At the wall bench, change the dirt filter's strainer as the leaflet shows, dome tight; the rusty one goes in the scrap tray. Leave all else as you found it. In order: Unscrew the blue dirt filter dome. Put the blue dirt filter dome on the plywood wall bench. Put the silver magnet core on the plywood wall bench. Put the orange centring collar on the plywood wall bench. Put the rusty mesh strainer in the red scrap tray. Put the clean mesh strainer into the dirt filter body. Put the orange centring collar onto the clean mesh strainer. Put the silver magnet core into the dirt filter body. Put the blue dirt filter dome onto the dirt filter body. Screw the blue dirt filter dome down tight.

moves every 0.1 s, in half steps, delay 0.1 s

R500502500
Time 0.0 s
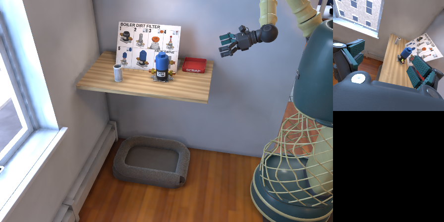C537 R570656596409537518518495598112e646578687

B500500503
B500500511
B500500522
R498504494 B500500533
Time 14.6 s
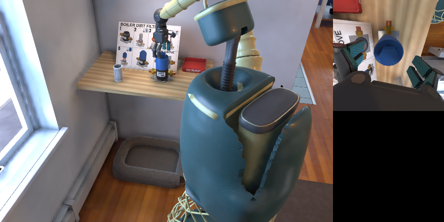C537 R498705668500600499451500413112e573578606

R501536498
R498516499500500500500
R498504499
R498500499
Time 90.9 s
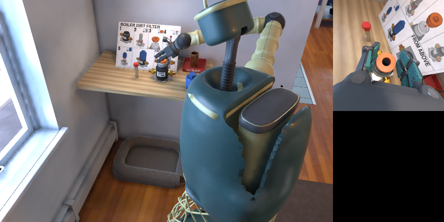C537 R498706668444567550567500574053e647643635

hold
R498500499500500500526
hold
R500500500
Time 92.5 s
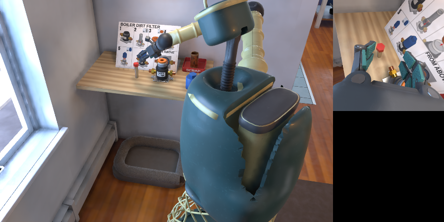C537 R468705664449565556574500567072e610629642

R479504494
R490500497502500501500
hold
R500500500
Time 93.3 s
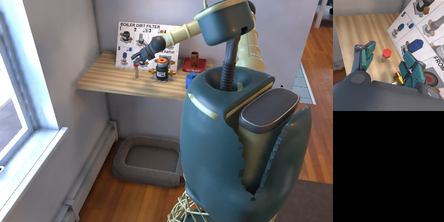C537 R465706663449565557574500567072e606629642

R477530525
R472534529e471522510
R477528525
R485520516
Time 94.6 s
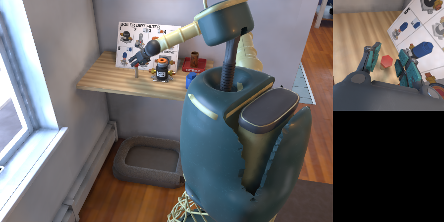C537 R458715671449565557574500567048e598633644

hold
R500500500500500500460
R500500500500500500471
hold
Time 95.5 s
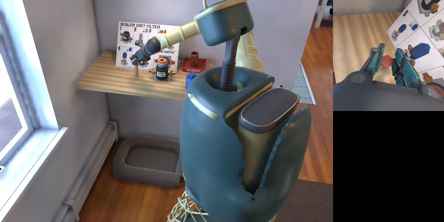C537 R459707671449565556574500567029e601629643

R533416491504498495500
R547420489505498494500
R560428486508496493500
R569434484509494492500
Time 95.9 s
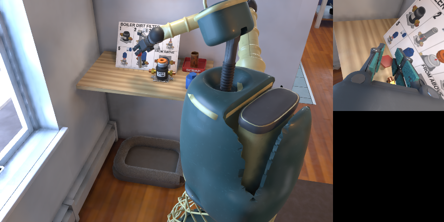C537 R467692669450565558573495569029e613622638

R577440484507494491500
R582446484509494489500
R581456483510494490500
R575466483509494492500e579520481
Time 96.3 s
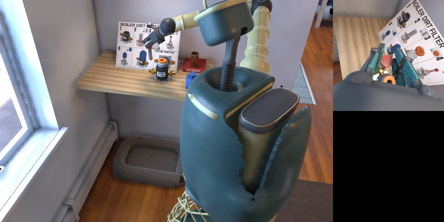C537 R484680666451564559568486572029e632621633

R557486487506496492500e560524489
R537504492504498495500e538520494
R518510497503498497500
R505506497
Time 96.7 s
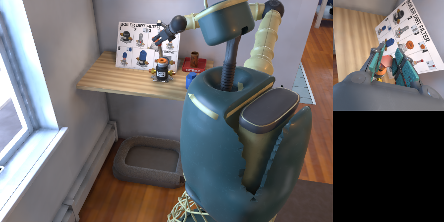C537 R495678664452563561566480573029e641626632

R500502497
hold
hold
hold
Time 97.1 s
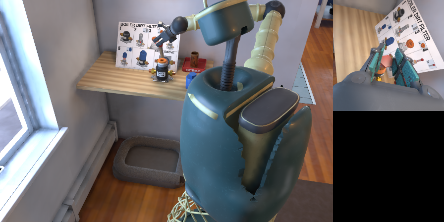C537 R495678664452564560565480573029e641626632

R500510497
R500520497
R498520499503500500500
R498512499
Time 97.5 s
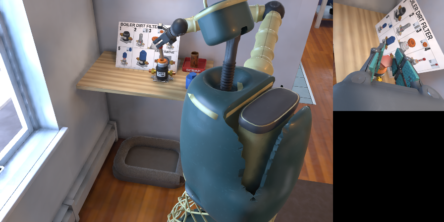C537 R495682664452563561565479573029e641627632

R498506496
R497504495499500502500
R500502500493500505500
R507500508490500510500
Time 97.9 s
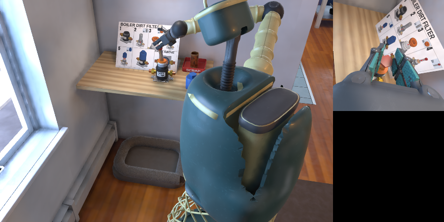C537 R494683664451564559566483573029e641628633

R514500514487500513500
R517502517483500515500
R516504515484500513500
R512504510490500510500
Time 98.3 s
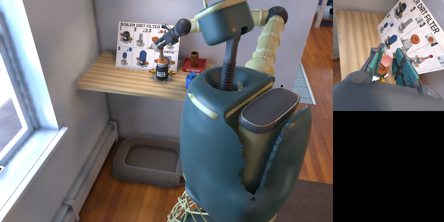C537 R498684667444565552567498574029e648635632

R506502505
R500500500499500502500
hold
hold
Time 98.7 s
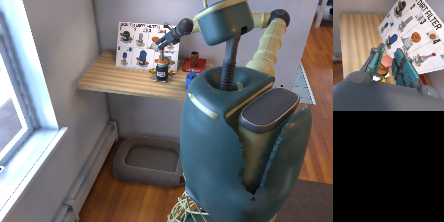C537 R498685668443565551567500574029e650637632

hold
R501518498
R501542498
R498558499
R498562499
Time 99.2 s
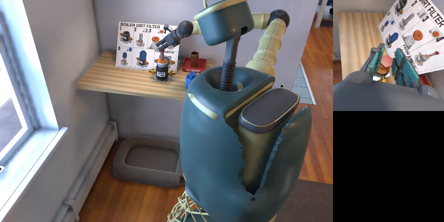C537 R498693668443565551567500574029e649639633

R500556497
R501544496
R500526497
R500514497500500500524
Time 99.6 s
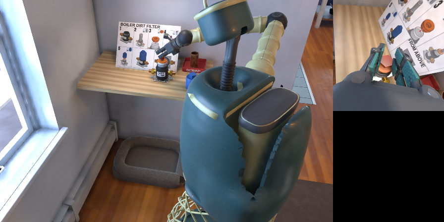C537 R498703668443565551567500574029e648642634

R498504499
hold
R500500500
hold
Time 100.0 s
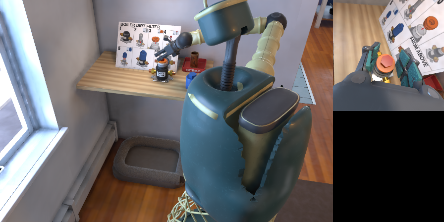C537 R498704668443565551567500574053e648642634

hold
hold
R500478497
R504460495500498497500
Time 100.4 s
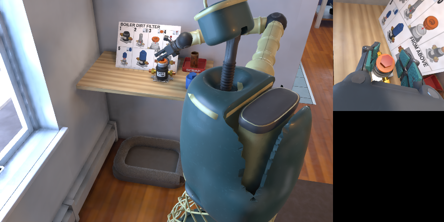C537 R499701668443565551567500575053e649642634

R518458487504490483500
R533470478509480466500
R542490470509472456500e514480486
R548504469509466453500
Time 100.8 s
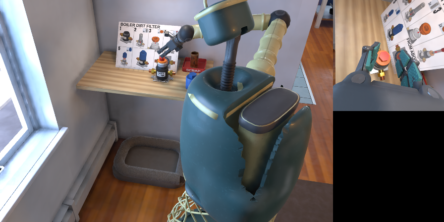C537 R505696663451573548554483582053e652637631

R551514469506464454500
R551518469503462454540
R550520466501460454540
R550520466497458456540
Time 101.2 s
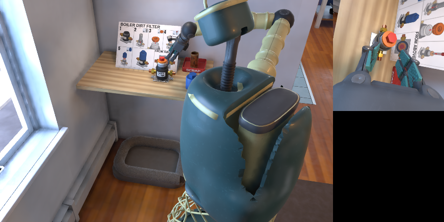C537 R516699657465585539520467592067e655636628

R550520466494456459540
R552522467493454461524
R550520466490454464500
R550520466489452466500
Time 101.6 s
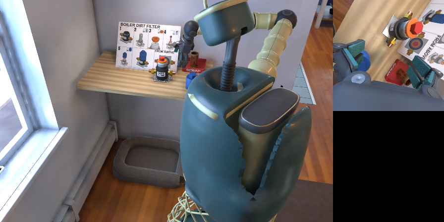C537 R528704649481595523474472592112e658636627

R550522466487452469500
R552522467484452472500
R551520469482452475500
R547518471482456478500
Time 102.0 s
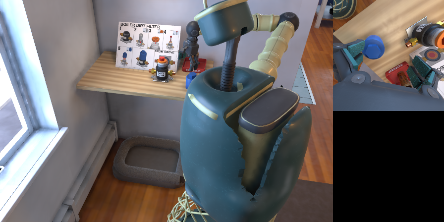C537 R539709642494599508438490578112e662640626

R534514476485466483500
R524510483489476488500
R513506490492486494500
R505502494
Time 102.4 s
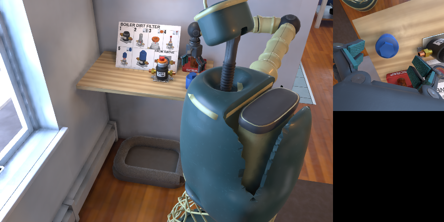C537 R544710639499600501427499568112e663642626

R501500498
hold
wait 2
R498516499500498500495
R498534499
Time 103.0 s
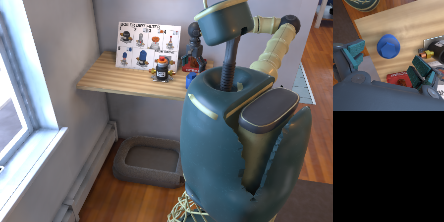C537 R544711639500600500427500568112e663642626

R500550500
R500560500
R498564499
R498562499e490514510
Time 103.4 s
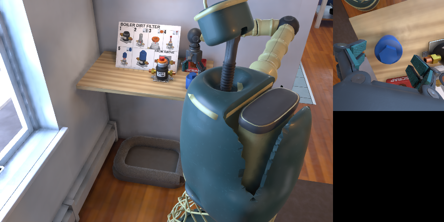C537 R544724639500600500426500567107e661645628

R497548500500500500500e492512509
R500532500e496508505
R500518500e499502502
R498508499e499504502
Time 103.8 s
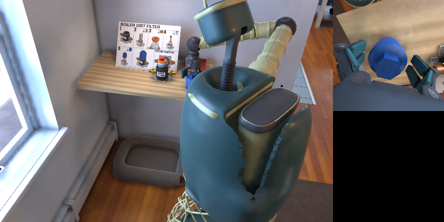C537 R544732639500600500426500567107e660646629

hold
hold
hold
R501498498500500500460
R500500497500500500460
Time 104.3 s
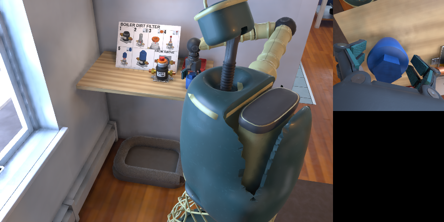C537 R544733639500600500426500567106e660647629

R498500499500500500460
R498500499501500498460
R500500500500500500490
R500498500500500500490
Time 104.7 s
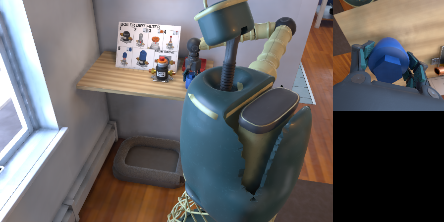C537 R544733639500600500426500567078e660647629

R500498500500500500490
hold
hold
hold
hold
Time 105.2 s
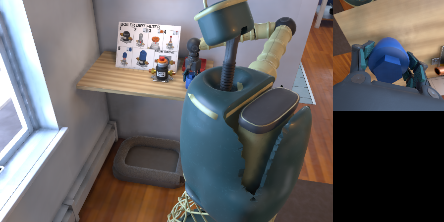C537 R544733639500600500426500567078e660647629

R498476499500486500500
R498452499500472500500
R496430499500458500500
R492416501500448500500
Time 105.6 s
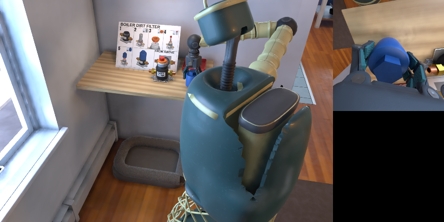C537 R544724639500600500414500552078e661645628

R488410506501442498500
R483410509500438497500
R473412514498432499500
R463416521500428500500
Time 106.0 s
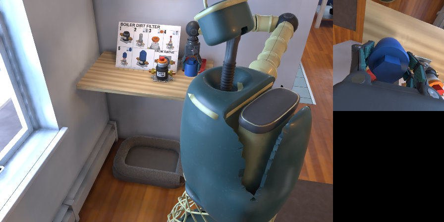C537 R539702642500600500400500500078e658638627

R448426530500426500500
R434436537500426500500
R423454546500428500500
R415468552500432500500
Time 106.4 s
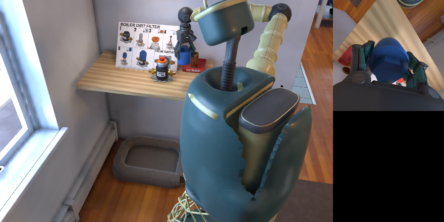C537 R527691650500600500412500453078e644626630

R413478554500436500500
R411482554502436501500
R415488552503436502500
R424494547502438501500
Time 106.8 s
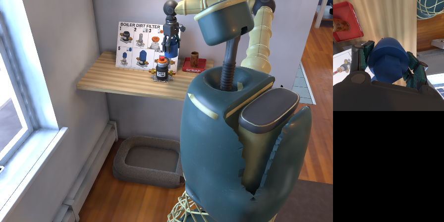C537 R506687663501600500449500414078e624620635

R444504535502448501500e444512519
R464512522502462501500e470538525
R483510512502478501500e490552525
R496506505500490503500e502548520
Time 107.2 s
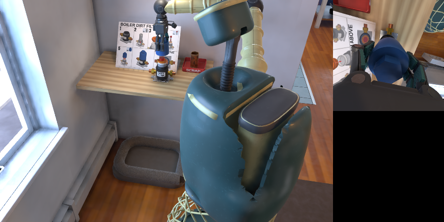C537 R499688667501600500471500404078e615626640

R500504500
R500500497500500500500
hold
hold
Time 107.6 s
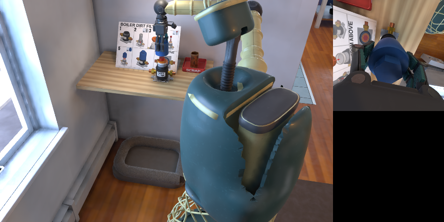C537 R498689667500600500473500404078e615629641

R503520500
R503544500
R500564497506500499500
R497568495510500498500
